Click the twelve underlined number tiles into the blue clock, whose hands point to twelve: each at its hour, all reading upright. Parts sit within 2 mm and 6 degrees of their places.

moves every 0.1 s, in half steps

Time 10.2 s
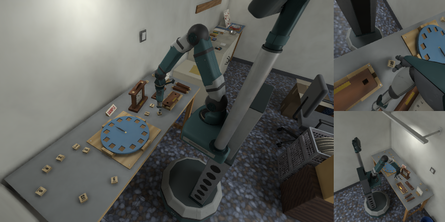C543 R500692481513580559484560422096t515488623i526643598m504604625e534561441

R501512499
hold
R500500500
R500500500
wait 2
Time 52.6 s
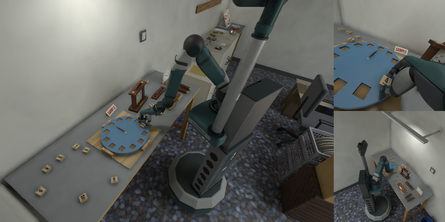C543 R472701425480591464413500549014t515525624i516565625m507544563e531570433

R500498500t500501500i500500501m500500501
Rt500498500i500502500m500499500
R500498500t500496500i501504500m500499500
R500494500t500495500i500504499
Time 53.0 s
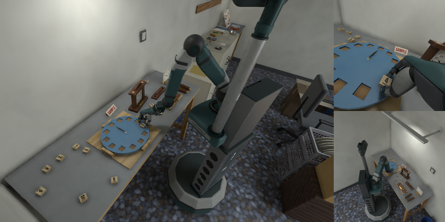C543 R472701425480591464413500549018t515523624i515568626m507543563e531569433

R502490501i500504500
R504484500499500497500t500499500i500503500m500500505
R506480497500500496500i500502500m500500506
R514484491499498488500m500499507
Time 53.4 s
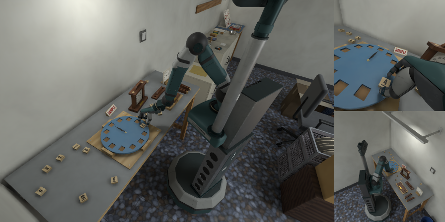C543 R473698425481591464413502549022t515520624i516572625m507543567e534566432

R520492488500496482500m500500506
R521496486501496480500m500501505
R517498489501496485500
R510506494500498491500
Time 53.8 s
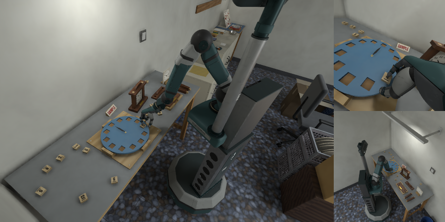C543 R477697422494593464413513547023t515521624i516573625m507544573e538563431

R502512496
R500516500
R500518500
R503520499
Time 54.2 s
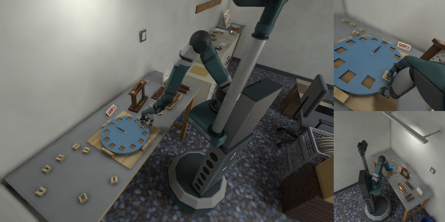C543 R477699422494593464413513547022t515521624i516571625m507544574e536565431

R504518497i499503501
Ri498505501
Ri498506501
Ri497507502
Ri497508502
R505516496
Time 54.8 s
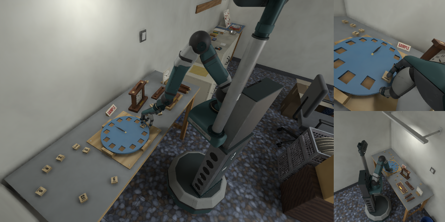C543 R477699423493593464412512547021t515521624i516569625m507544574e536565431

R505506496i497509501
R505494496i497510501
R504480502500500496500i497509501
R502470510501500498500
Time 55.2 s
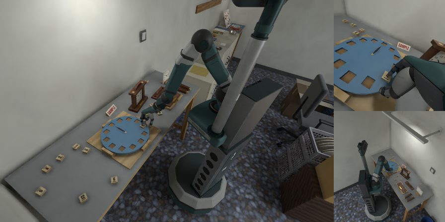C543 R478696423495593464413513547026t515521624i513579626m507544574e539563431

R502476535504502500500i501497500
R504490565509502500500i502494499
R507498594513504500500
R509500616516506499500
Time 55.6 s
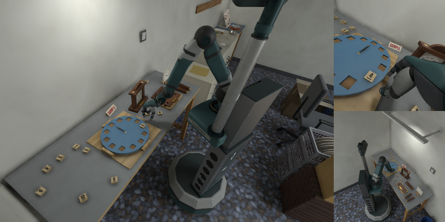C543 R479694439494596472414510550023t515521624i515574625m507544574e542561437

R510500618516504499500
R509500607516504499500
R506500574512502499500
R504500543
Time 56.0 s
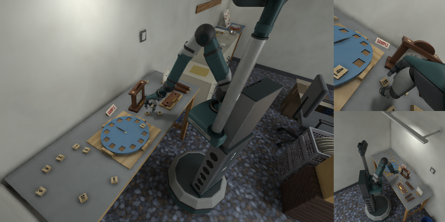C543 R480694457495598481415505552023t515521624i515574625m507544574e544561445

R502500522
R502500510502500501500
hold
R502500501500500500500
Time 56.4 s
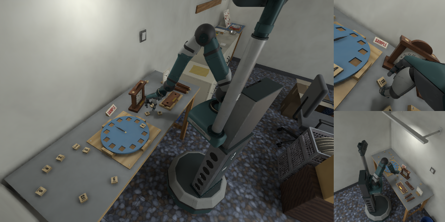C543 R480694459494598482415505553023t515521624i515574625m507544574e544561446

R500500500 B499500500
B490500503
B475500507
B462500512
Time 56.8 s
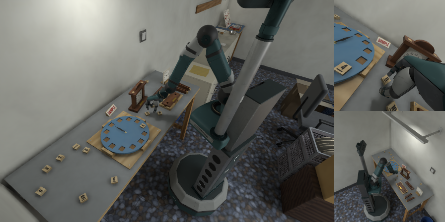C543 R484694452495598482415505552023t515521624i515574625m507544574e546561442

B458499514
B463499512
B477500506
hold
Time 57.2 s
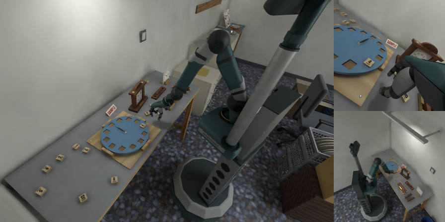C543 R491694437495598482413504549023t515521624i515574625m507544574e555561428

hold
hold
hold
hold
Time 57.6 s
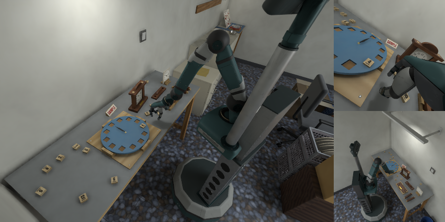C543 R491694438495598482413505549023t515521624i515574625m507544574e555561428

hold
R498500511500502500500t500494500i500505500
R497500526499508502500t500493500i500506500
R492500558498518503500
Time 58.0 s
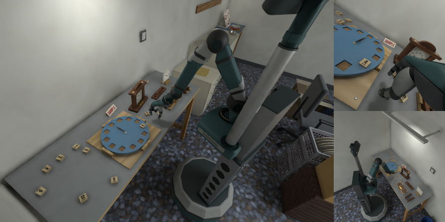C543 R490694442493598482415504553031t515515624i515578625m507544574e555561429

R486500591497526505500
R482500614499530506500i500501500
R481500628499532506500
R482504631498532508500
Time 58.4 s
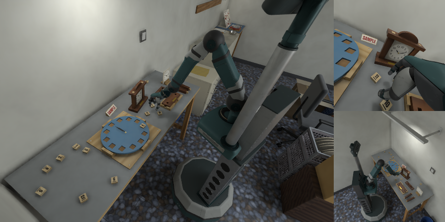C543 R486694467485597482429502571033t515514624i515580625m507544574e553565438

R486510624498528508500
R490530596499522506500
R494548566500514504500
R498544536
